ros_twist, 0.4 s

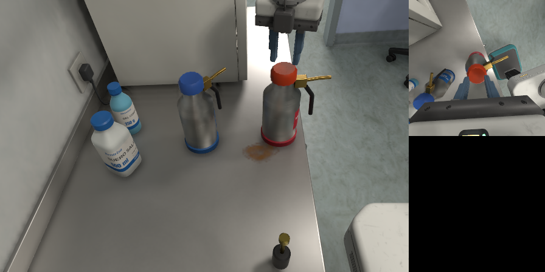R 386 332 242, 0 -1 -100, -35 -94 1, 34. Camera -150 416 622, 65 13 -75, 6 -99 -12

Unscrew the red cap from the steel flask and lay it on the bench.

twist: {linear: {x: 0.001, y: 0.002, z: -0.050}, angular: {x: 0.00, y: 0.00, z: 0.00}}
gripper: {position: 0.034}
